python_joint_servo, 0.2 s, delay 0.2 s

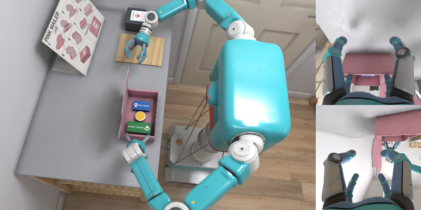R joints 45 70 -54 96 -26 36 48, 509 -219 1019, 31 90 -29, -62 42 66, 76, tips 0 -45 123, 45 0 123, 0 45 123, -45 0 123. L joints 67 64 -77 107 -83 56 98, 438 202 913, 2 -40 -92, 68 68 -28, 125, tips 0 67 123, 68 0 124, 0 -71 122, -71 0 122. Torso joints 480. Base. Camera 365 531 2115, 0 -42 -91, -99 -10 5
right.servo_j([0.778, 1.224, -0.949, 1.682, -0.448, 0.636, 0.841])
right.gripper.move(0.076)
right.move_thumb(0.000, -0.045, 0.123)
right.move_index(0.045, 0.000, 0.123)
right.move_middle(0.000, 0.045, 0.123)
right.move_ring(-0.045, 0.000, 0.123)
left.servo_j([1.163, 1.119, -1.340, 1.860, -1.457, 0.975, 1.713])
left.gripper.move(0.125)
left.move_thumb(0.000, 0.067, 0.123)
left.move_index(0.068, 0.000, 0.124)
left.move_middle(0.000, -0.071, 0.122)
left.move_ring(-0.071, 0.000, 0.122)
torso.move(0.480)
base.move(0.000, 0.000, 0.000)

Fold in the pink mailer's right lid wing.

right.servo_j([0.750, 0.920, -0.826, 1.391, -0.374, 0.739, 0.606])
left.servo_j([1.168, 1.102, -1.360, 1.854, -1.482, 0.991, 1.732])
left.gripper.move(0.111)
left.move_index(0.067, 0.000, 0.124)
left.move_middle(0.000, -0.060, 0.125)
left.move_ring(-0.061, 0.000, 0.125)
